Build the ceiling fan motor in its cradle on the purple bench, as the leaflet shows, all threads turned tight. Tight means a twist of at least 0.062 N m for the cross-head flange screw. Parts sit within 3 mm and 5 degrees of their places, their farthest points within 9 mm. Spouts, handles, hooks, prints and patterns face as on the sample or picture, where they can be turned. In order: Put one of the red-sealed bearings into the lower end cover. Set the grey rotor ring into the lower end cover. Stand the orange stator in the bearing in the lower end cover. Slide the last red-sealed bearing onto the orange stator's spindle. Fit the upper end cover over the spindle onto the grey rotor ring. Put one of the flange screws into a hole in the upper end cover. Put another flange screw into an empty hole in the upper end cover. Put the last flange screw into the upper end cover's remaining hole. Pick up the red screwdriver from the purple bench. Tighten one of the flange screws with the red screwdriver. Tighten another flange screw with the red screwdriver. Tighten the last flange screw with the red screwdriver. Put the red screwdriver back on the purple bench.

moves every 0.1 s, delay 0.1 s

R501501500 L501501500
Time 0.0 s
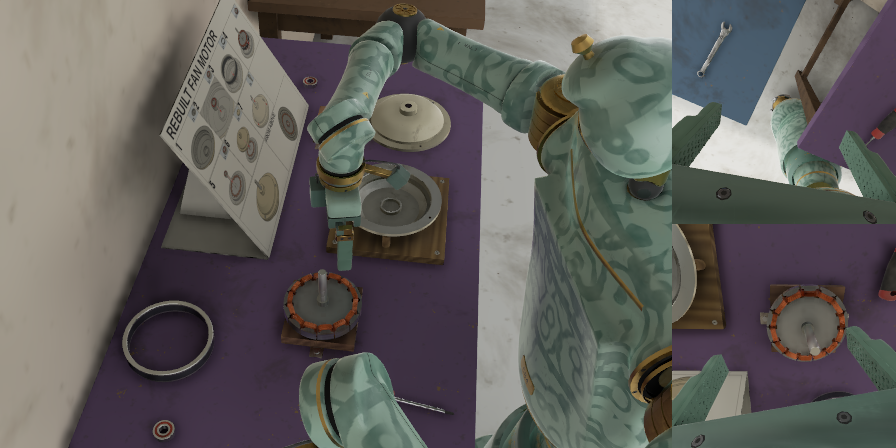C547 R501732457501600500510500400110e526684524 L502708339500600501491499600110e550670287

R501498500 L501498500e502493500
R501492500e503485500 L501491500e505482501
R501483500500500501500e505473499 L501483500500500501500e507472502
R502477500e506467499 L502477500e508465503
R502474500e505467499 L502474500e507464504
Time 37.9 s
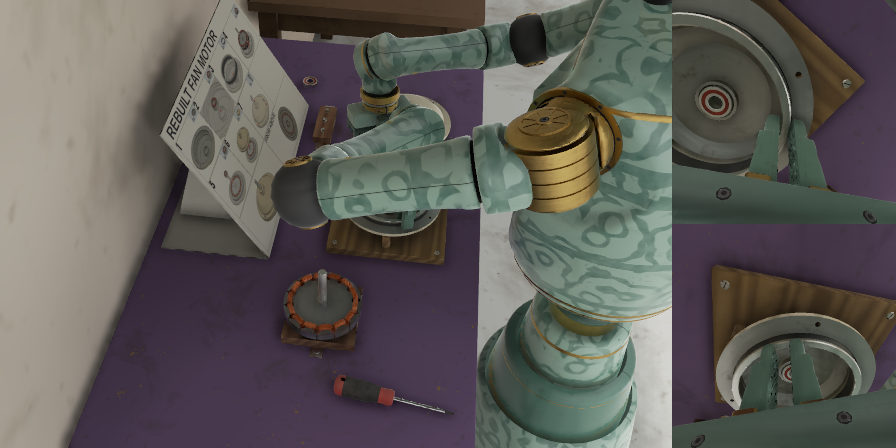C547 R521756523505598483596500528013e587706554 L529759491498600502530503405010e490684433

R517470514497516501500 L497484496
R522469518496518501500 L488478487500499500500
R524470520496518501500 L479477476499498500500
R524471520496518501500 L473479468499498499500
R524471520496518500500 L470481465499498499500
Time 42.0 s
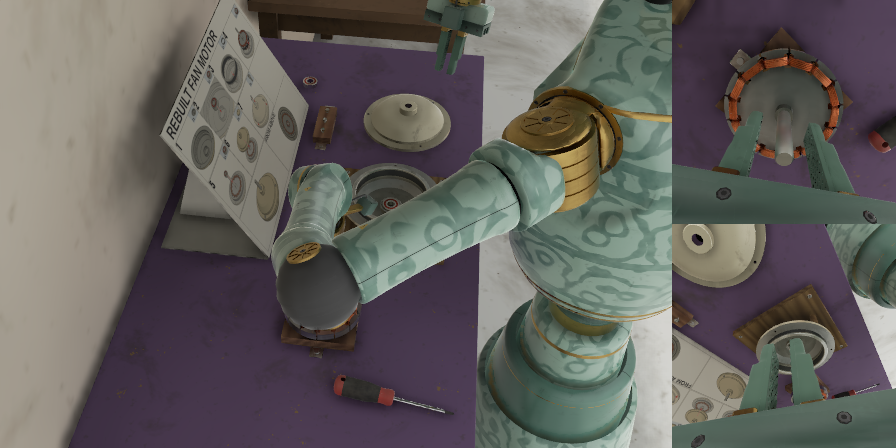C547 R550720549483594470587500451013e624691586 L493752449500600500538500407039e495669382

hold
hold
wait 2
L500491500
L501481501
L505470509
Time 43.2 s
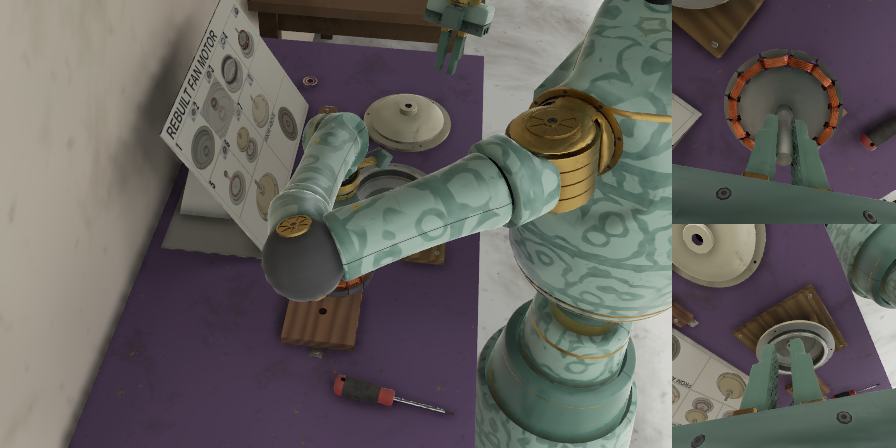C547 R550720549483594470587500451013e624691586 L499737459500600499538499407013e490665392

L526495545e490499556
L526496545e494499555
L526498546e499500557
L526499546e503501555
L526501545e507501553
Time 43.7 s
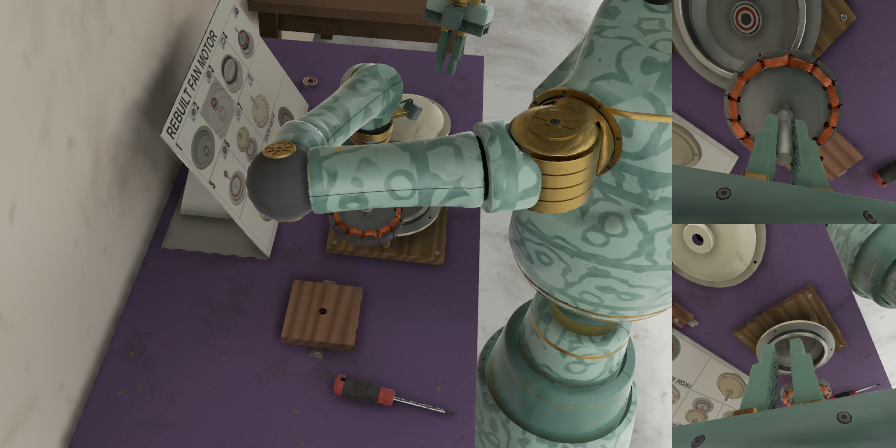C547 R549720550483594470587500451013e624691586 L512735484501600499538499408013e484666422

L524504543e511502550
L519507533
L512509522
L506506510
L502501502
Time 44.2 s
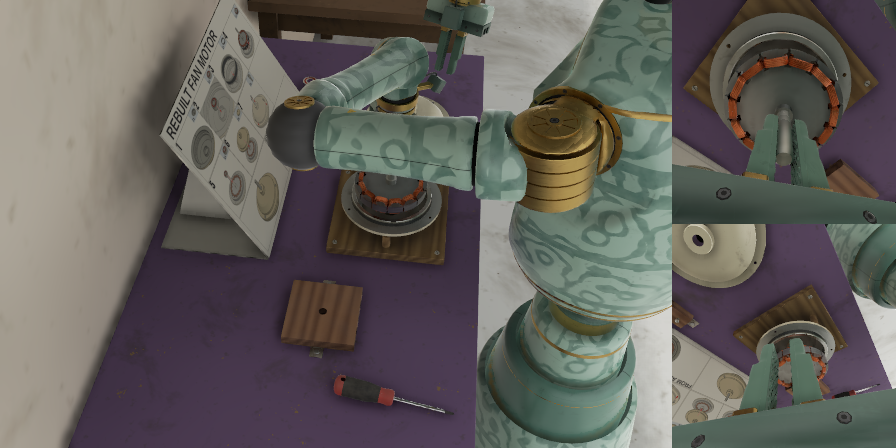C547 R550720550483594470587500451013e624691586 L524739507501600499538499408013e489669446

hold
hold
L500498500500500501500
hold
hold
hold
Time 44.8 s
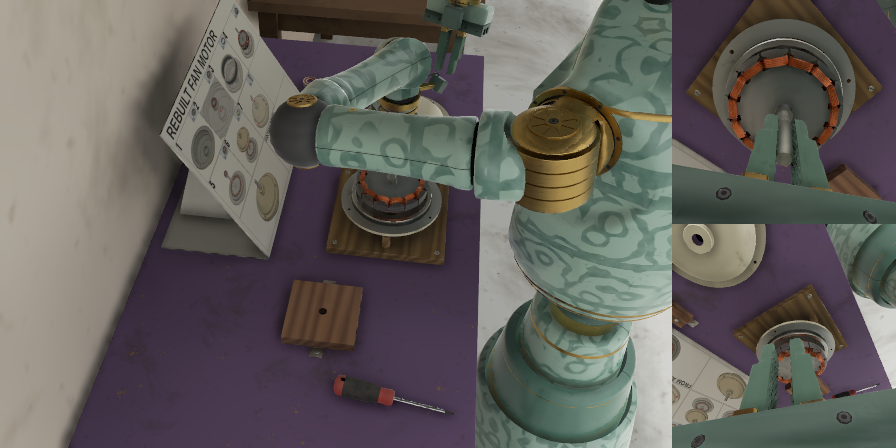C547 R549720550483594470587500451013e624691586 L525739508500600500538500408013e489669447

hold
hold
L500498499
hold
L500498499
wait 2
L502503500
L502508500501500500500
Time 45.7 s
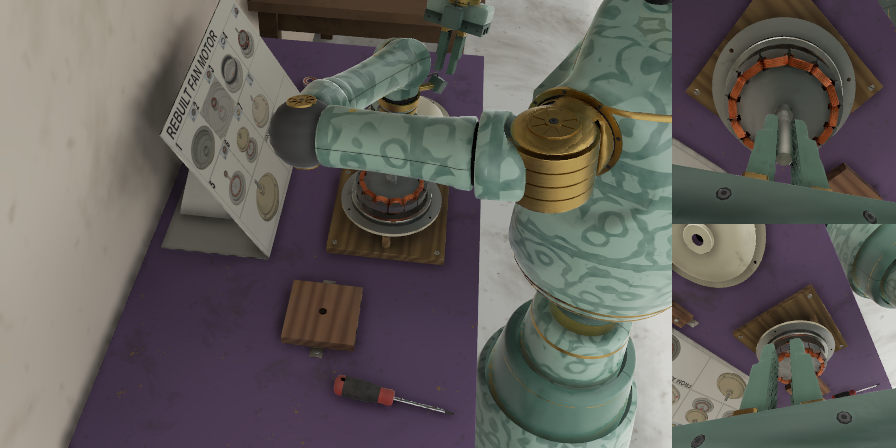C547 R549720550483594470587500451013e624691586 L524739508500600500538500408013e489669446

L502509499
L500508499
L501508499
L501508499
L501504500
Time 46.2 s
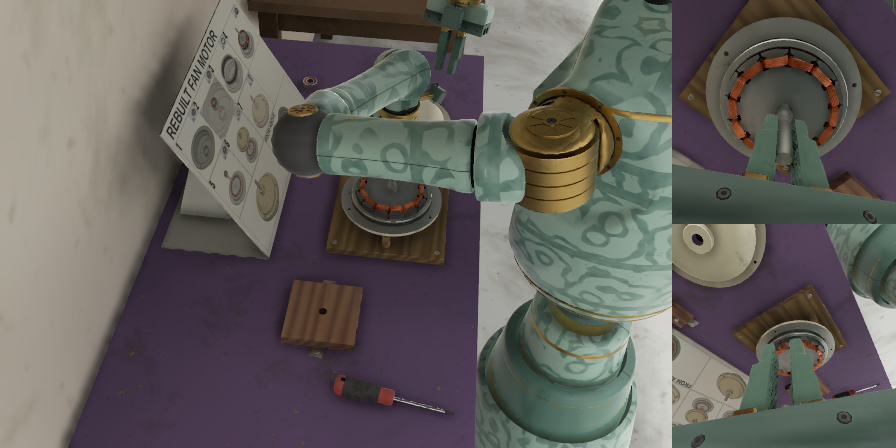C547 R549720550483594470587500451013e624691586 L525745508500600500538500408013e490673446

hold
hold
L500500499500500499500
hold
hold
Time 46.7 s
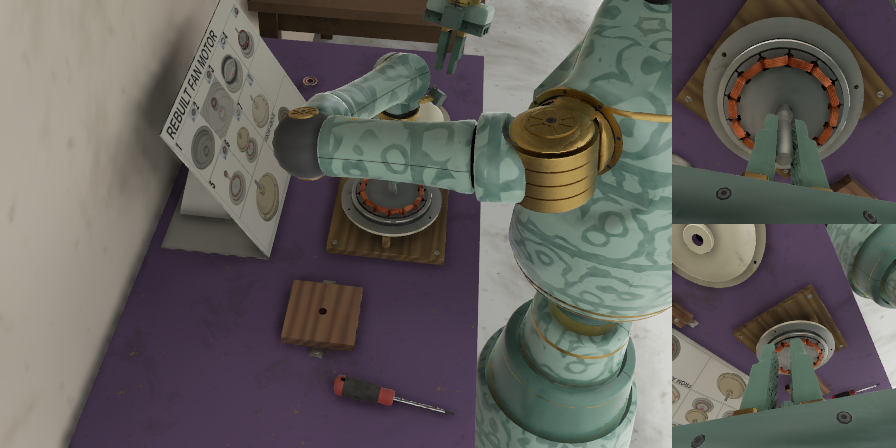C547 R550720550483594470587500451013e624692586 L525746508500600500538500408013e490674446

hold
L501504500
L501508500
L501512499
L501515499
L500518499
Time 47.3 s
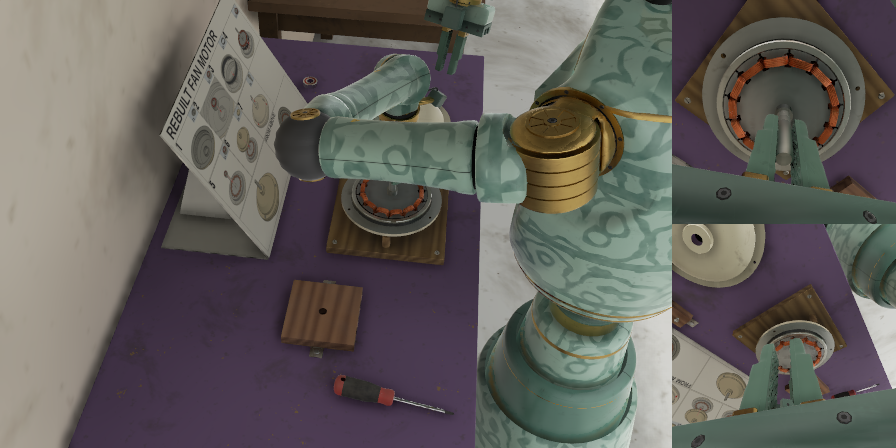C547 R550720549483594470587500451013e624691586 L525747508500600501538500408013e490675446

L500519499
L500518499
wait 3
R499501501
hold
hold
L500509499
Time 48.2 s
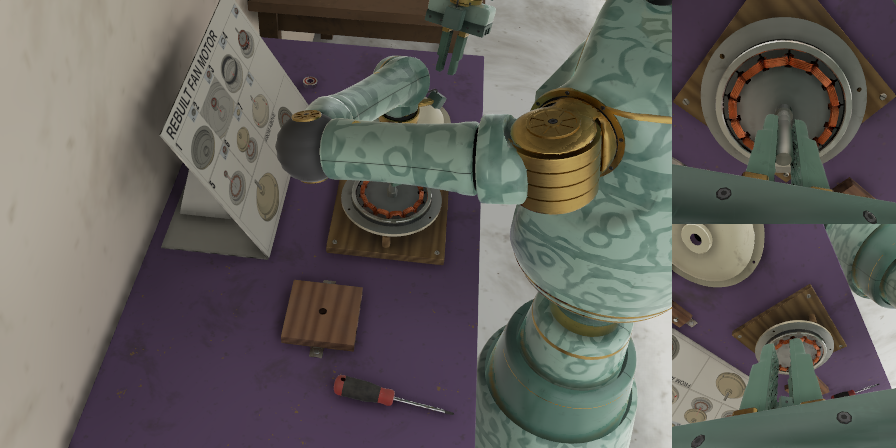C547 R550720549483594470587500451013e624692586 L525748508500600500538500408013e491675447

L500501499
L500500499
L501499499
hold
hold
